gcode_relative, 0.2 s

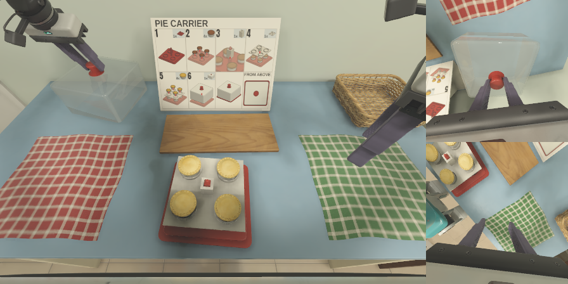R 340 -276 1037, 0 0 -100, 70 -71 0, 67. L 700 387 988, 40 -3 -91, 9 100 0, 37. Base. Head 0 52. Camera 146 0 1296, 61 0 -79, 0 -100 0

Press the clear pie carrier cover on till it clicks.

T2 G91 G1 X-22.5 Y-1.8 Z10.7 A0.1 B0.1 C-2.0 S0.0
